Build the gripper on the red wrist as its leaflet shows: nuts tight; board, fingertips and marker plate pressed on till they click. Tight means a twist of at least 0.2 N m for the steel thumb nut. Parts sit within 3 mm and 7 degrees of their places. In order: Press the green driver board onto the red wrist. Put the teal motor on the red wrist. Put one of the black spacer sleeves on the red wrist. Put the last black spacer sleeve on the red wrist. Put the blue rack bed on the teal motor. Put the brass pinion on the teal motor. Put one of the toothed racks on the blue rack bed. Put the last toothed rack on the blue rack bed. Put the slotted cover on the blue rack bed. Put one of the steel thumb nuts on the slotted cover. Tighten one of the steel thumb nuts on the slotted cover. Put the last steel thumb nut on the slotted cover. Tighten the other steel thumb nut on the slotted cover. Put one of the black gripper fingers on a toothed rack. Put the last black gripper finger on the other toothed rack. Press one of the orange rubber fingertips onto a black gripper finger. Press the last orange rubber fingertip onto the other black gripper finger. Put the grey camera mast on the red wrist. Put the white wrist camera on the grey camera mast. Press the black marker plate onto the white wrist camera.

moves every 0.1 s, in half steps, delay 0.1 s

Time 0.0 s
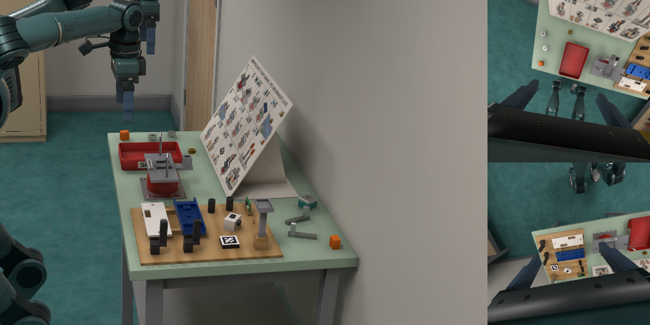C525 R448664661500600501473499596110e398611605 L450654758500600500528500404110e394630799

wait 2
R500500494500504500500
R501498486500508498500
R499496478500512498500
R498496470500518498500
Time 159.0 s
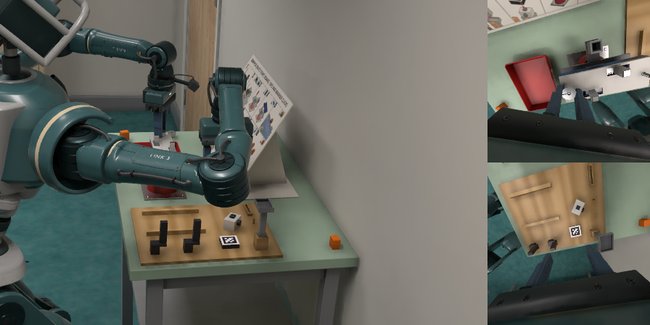C525 R505690643500600500597501524063e506657570 L463704729501600500477500403023e391650753

L499500502500500500511
L500500500
hold
L500500500500496500500
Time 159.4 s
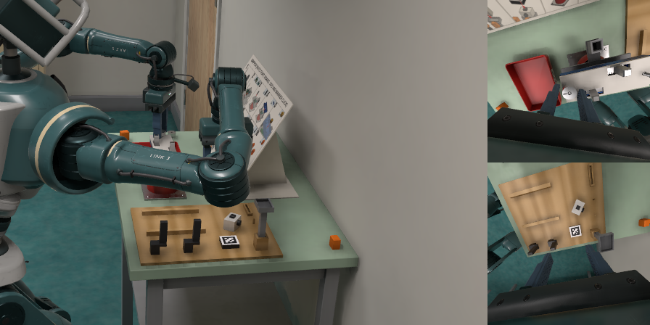C525 R505690643500600500597501524063e506657570 L463704729501600500477500403034e391650753

L501500503503476499500
L502500505503454499500
L501498503501428498500
L502498501498408499500
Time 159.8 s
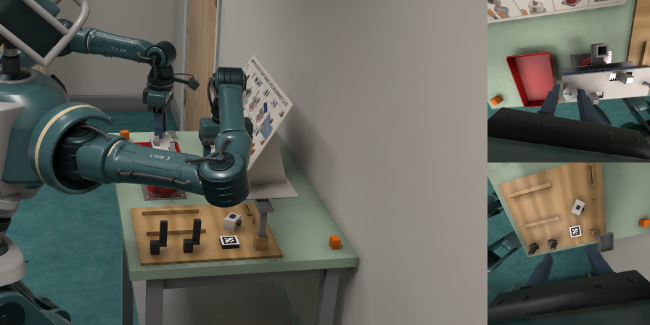C525 R505690643500600500597501524063e506657570 L463704730501600501495502400034e391650753

L500500500498400499500
L500500500498398499500
L500500500498396499500e499486497
L500500500498398499500
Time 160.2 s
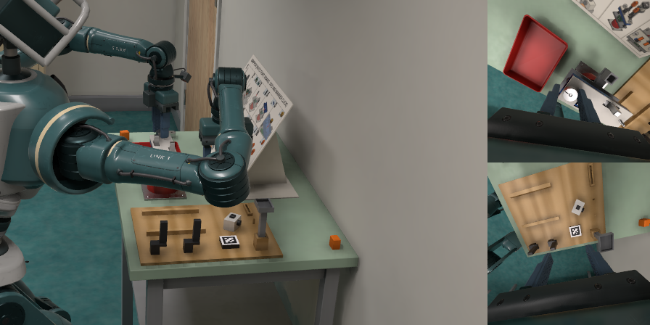C525 R505690643500600500597501524063e506657570 L464704730502600502563500422034e391649753

L500500500498398499500
L498500499498396499500
L500500500498398499500
L501500498498398499500
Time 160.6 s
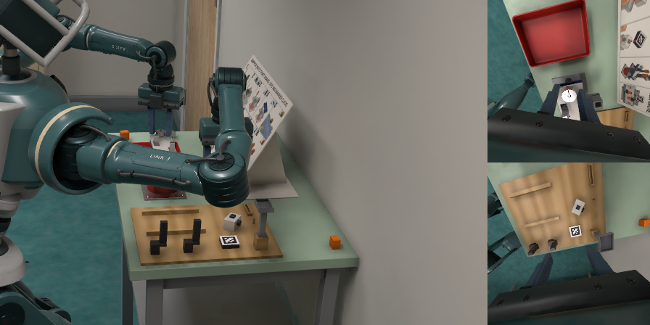C525 R505690643499600500597501523063e506657570 L464704730502600502599498489034e390646753

L501500498497396501500e500484496
L500500500498396499500
L500498500498398499500
L500500500498398499500
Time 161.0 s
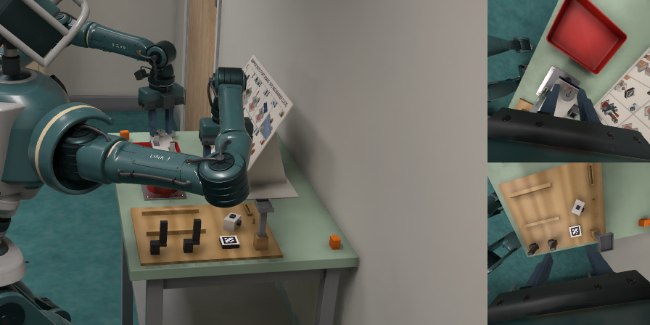C525 R505690643500600500597501524063e506657570 L464704730502600501578498563034e390644752

L500500500500398500500
L498500499499398502500
L500500500498398499500e500484496
L500500500498398499500
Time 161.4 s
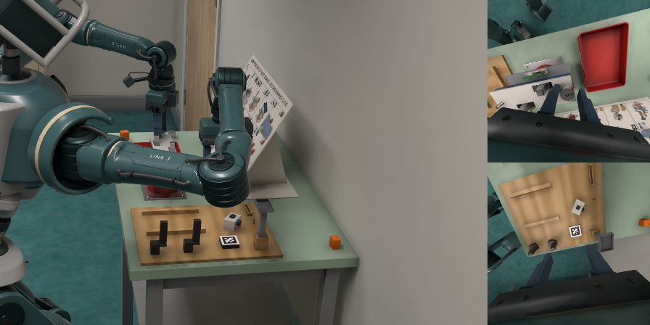C525 R505690643500600500597501524063e506657570 L463704730501600502512498599034e391642751

L500500500498396499500
L500500500498396499500
L500500500500398500500
L501498498498400499500e502480492
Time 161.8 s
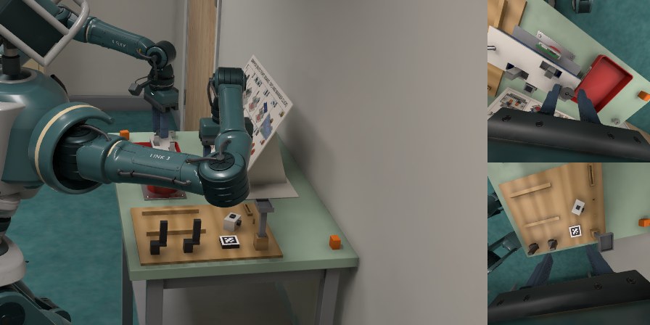C525 R505690643500600500597501524063e506657570 L464704730502600501439500579034e390639751

L500500500498414499500
L500500500499436502500
L498500499499464502500
L500500500500488500500
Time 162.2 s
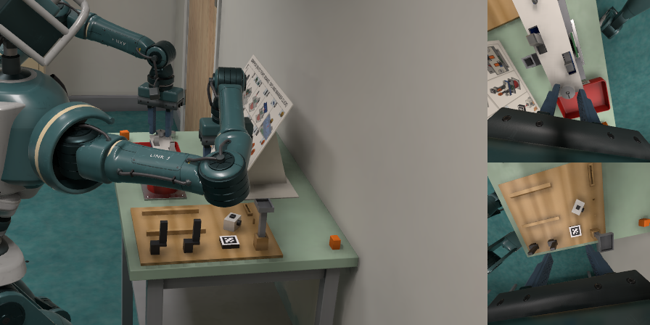C525 R505690643500600500597501524063e506657570 L464704730501600501404501527034e391635749

hold
hold
L500500500500500500466
hold
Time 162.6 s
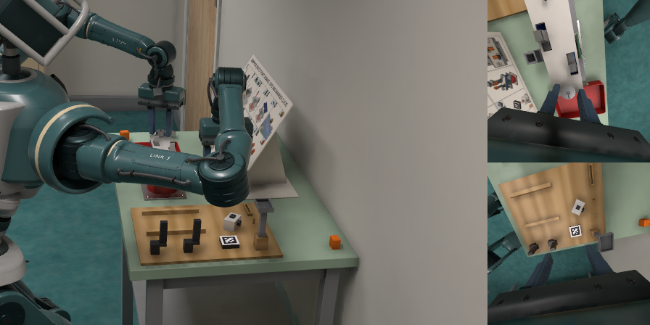C525 R505690643499600500597501524063e506657570 L464704730501600501402501522034e391635749

hold
hold
L497500501500504500500
L497500501500522500500
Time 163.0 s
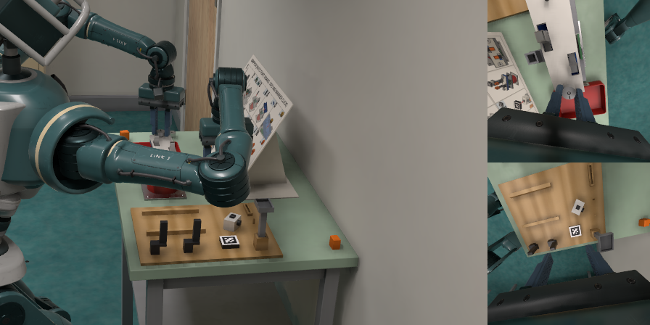C525 R506690643499600500597501523063e506657570 L464704730502600501402501522023e391635749

L497500501502544501500
L497500501502568501500
L497500501502586501500
L496500503502596501500
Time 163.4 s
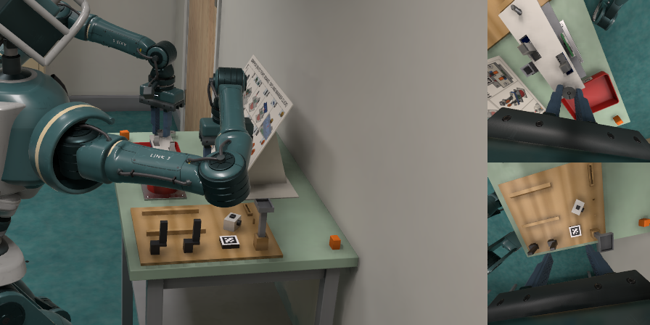C525 R506690643499600500597501524063e506657570 L464704730502600501418501557023e391637750

L496500503502596501500
L496500503502596501500e498508503
L495500504502596501500
L495500504503596502500
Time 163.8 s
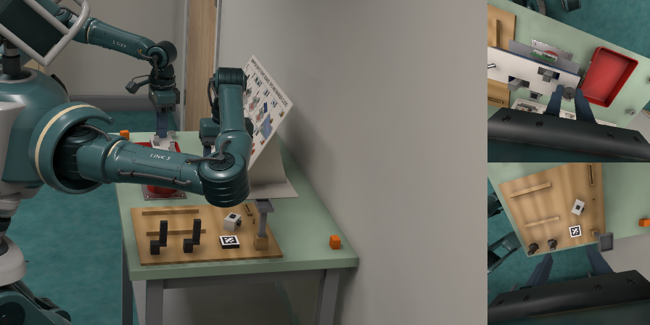C525 R506691643499600500597501524063e506657570 L464704729502600501476500597023e391640751

L494500506504596500500
L494500506504596500500
L494500506503594502500
L494500506503596502500e499504502
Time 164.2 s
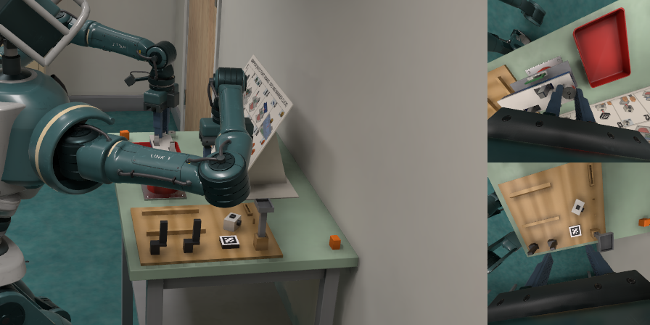C525 R506690643499600500597501523063e506657570 L464704729502600501546498589023e391643752

L495500509503596502500
L495500509504596500500
L495500509504594500500
L497500510504580500500
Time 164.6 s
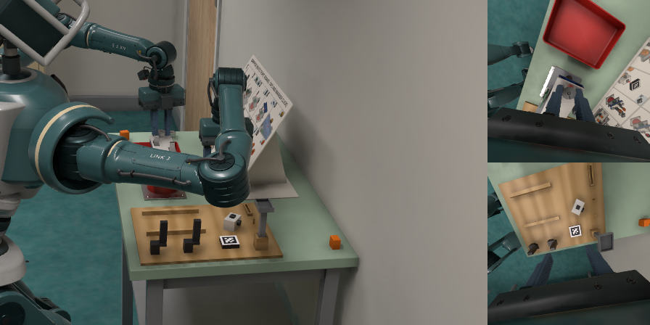C525 R506690643499600500597501524063e506657570 L464704729502600500593498536023e391645752

L497500510504562500500
L497500510504536500500
hold
hold
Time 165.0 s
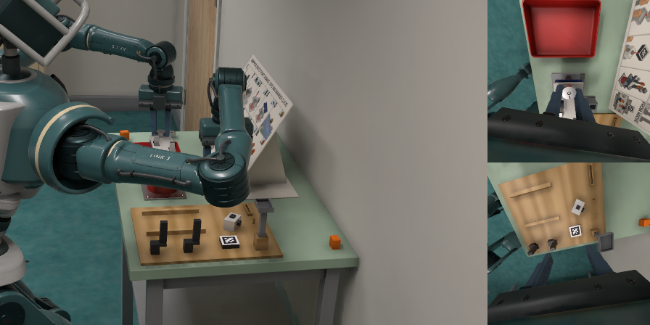C525 R505690643499600500597501524063e506657570 L464704729502600500600498499023e391646753

L499500511504546500500
L499500511504592500500e497500501
L499500511504606500500
L499500511504600500500
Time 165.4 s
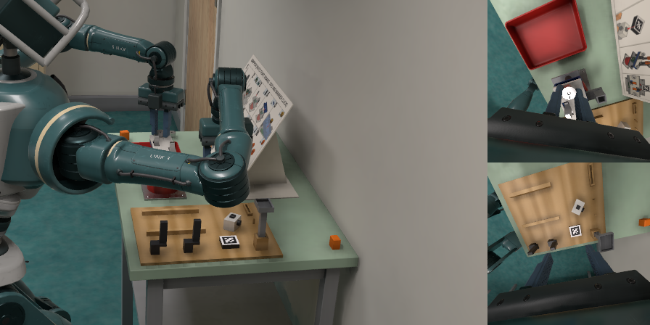C525 R505691642499600500597501524063e506657570 L464704729502600500590499457023e391647753

L500500509503564499500
hold
hold
L500498509503502499500
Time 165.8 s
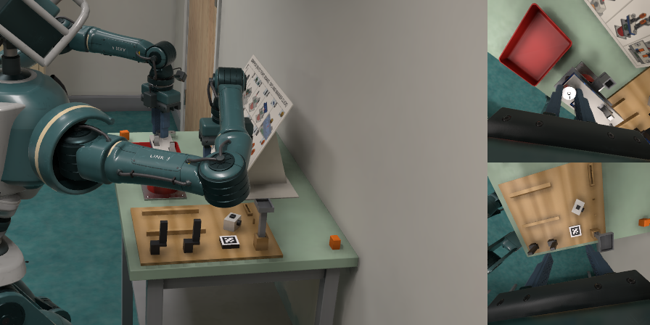C525 R505690643500600500597501523063e506657570 L464704729501600500568499427023e391648753

L500498509503506499500
L500498509503524499500
L500498509503544499500
L500498509503556499500
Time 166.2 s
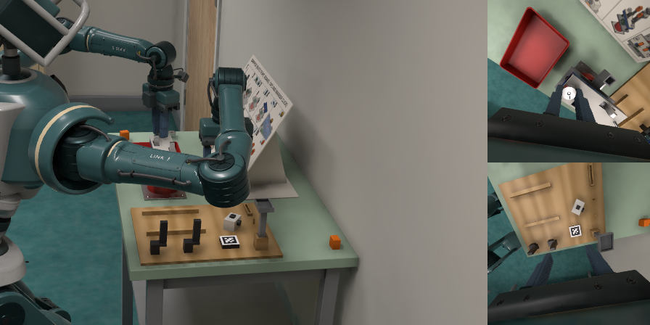C525 R505690643499600500597501524063e506657570 L464704729501600500559499419023e391648753

L500498509504554500500
L500498509503534499500
hold
L501498507503504499500
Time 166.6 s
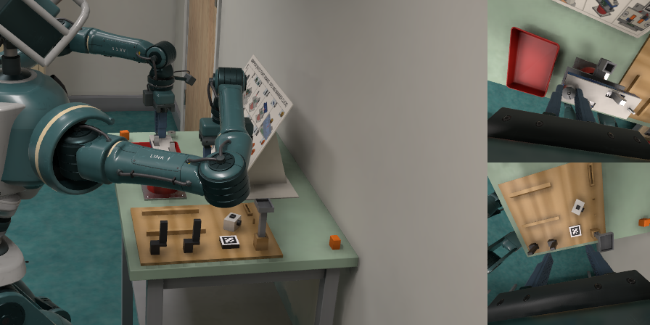C525 R505690643499600500597501524063e506657570 L464704729501600500533500406023e391649753

hold
L500500500500500500500
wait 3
L499500502500500500515
L499500502500500500510
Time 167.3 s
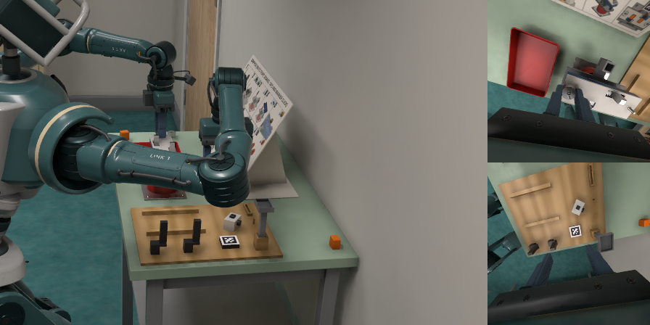C525 R505690643500600500597501524063e506657570 L464704729501600500533500406023e391649753

hold
hold
hold
L501484503503502499500
L499464506
